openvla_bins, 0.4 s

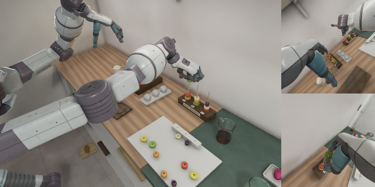R 272 -73 1012, 24 59 77, 84 26 -47, 15, tips 25 33 133, 26 81 135, 9 56 78. L -174 -274 990, 11 79 60, -94 28 -19, 119, tips 21 14 152, 30 -130 154, 6 -130 154. Base. Camera 756, -11 -79 -60

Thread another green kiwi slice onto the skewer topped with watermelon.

129 129 138 129 127 129 1 128 129 128 128 128 128 128 128 128 128 128 128 128 128 128 255 128 128 128 128 128 128 128 128 128 128 128 128
